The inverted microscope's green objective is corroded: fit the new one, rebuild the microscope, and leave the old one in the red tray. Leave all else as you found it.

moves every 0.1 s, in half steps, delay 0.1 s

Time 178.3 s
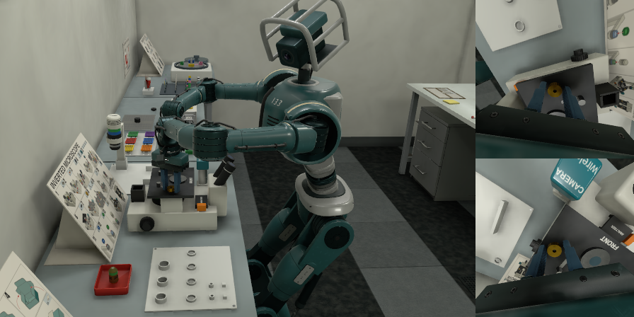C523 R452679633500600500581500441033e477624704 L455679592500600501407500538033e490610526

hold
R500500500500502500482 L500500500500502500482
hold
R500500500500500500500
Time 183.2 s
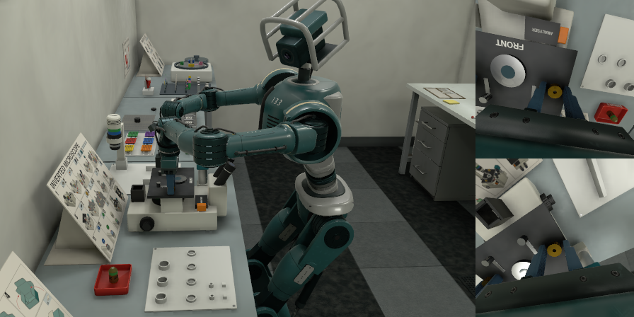C523 R452679633500600500501500600033e478633703 L455679592500600500523500403033e490613525

R500500500500396500500 L500500500498394499500e501498498
R500500500500394500500e498486506 L500500500499392502500
R500500500502394501500 L500500500497394500500
R500498500502394501500 L500500500498394499500
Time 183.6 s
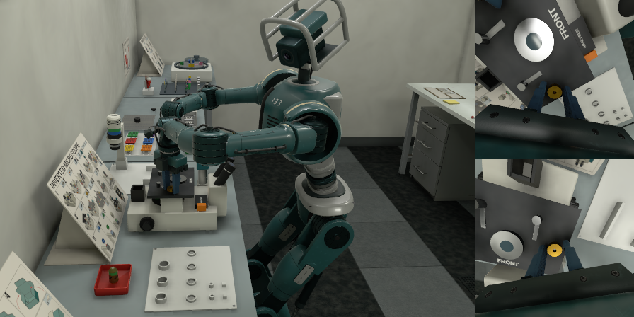C523 R452679633500600500429500571033e477630704 L455680592500600500586500449033e490613525

R500500500502392501500 L500500500500394500500e501494498
R499500502502394501500 L500500500500396500500
R500500500502394501500 L500500500498394499500
R500500500501394498500 L500500500498394499500e500498500
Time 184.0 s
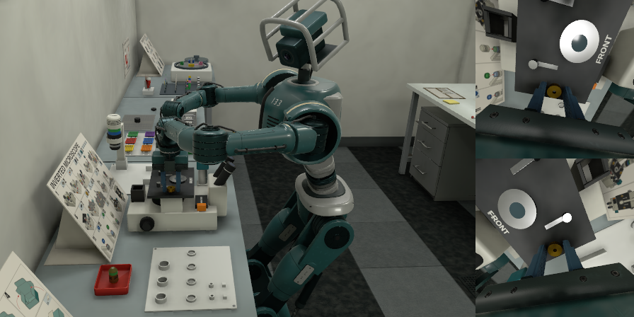C523 R452679633500600500400500497033e477629704 L455679592500600500596500527033e490612525

R500500500501396498500 L500500500500396500500
R500500500502394501500 L500500500500394500500
R500500500500392503500 L500500500500392500500e500496500
R500500500500394500500 L499500502498394499500
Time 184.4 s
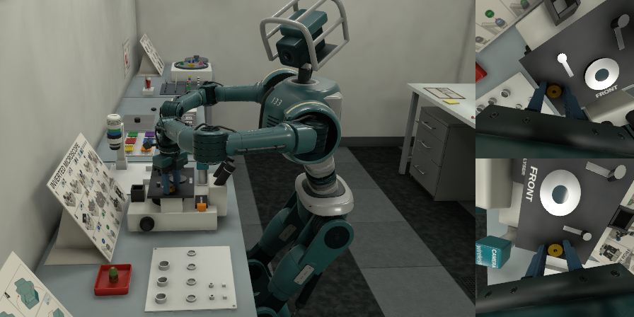C523 R452679633500600500432500426033e477627704 L455680592500600500548500588033e490612525

R500500500500394500500 L499500502498394499500
R498500499502394501500 L500500500500394500500e501496498
R500498500502394501500 L501500498500394500500
R500498500500394500500 L501500498498394499500
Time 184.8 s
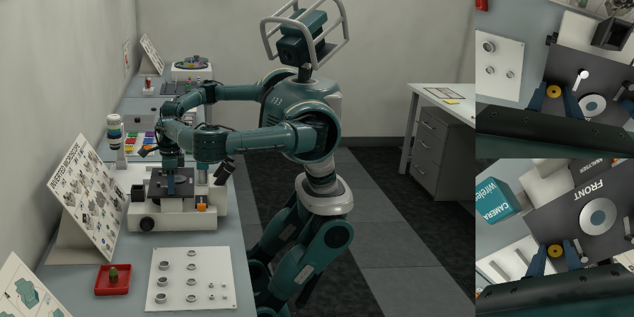C523 R452679633500600500506500400033e477626704 L455679592500600501470499595033e490611525

R500500500500394500500e499488502 L500500500498394499500e499490504
R500502500502394501500 L499500502500394500500
R500500500502418501500 L500498500500418500500
R500500500500460500500 L500500500500460500500
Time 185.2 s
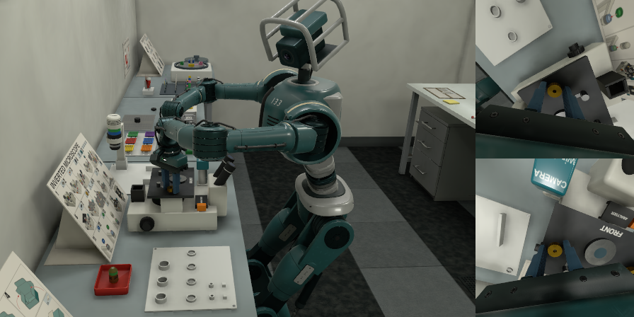C523 R452679633500600500575500434033e477624704 L455679592500600501412500547033e490610526

hold
hold
R500500500500502500482 L500500500500500500482
hold
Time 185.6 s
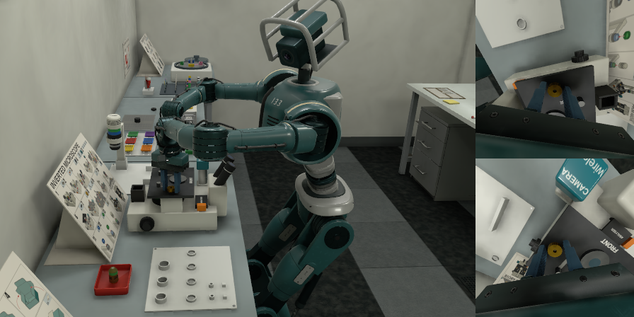C523 R452679633500600500581500441032e477624704 L455679592500600501407500538033e490610526

R500500500500500500500
hold
hold
hold
R500500500500524500500 L500500500500524500500
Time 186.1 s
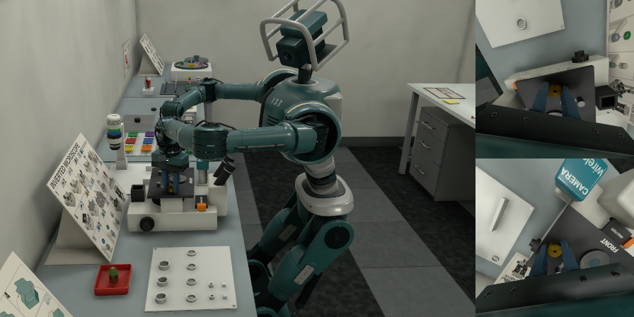C523 R452679633500600500581500441024e477624704 L455679592500600500407500537024e490610526

R500500500500566500500 L500500500500568500500
R500500500498596499500 L500500500500598500500e499504502
R500500500498606499500 L500500500502606501500
R500500500498606499500e500502500 L500500500502604501500e500498500
